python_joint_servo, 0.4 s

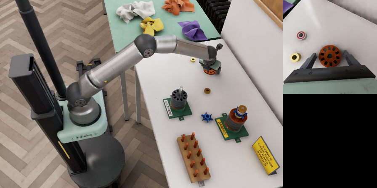R joints -4 52 1 66 25 39 131, 784 118 16, 40 30 -87, 60 -80 0, 92. Torso joints 440. Base. Camera 176 -701 976, 14 60 -79, 97 -23 0
arm.servo_j([-0.069, 0.902, 0.016, 1.159, 0.428, 0.676, 2.288])
arm.gripper.move(0.092)
torso.move(0.440)
base.move(0.000, 0.000, 0.000)

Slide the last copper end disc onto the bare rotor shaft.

arm.servo_j([-0.069, 0.902, 0.016, 1.159, 0.428, 0.677, 2.288])
arm.gripper.move(0.066)
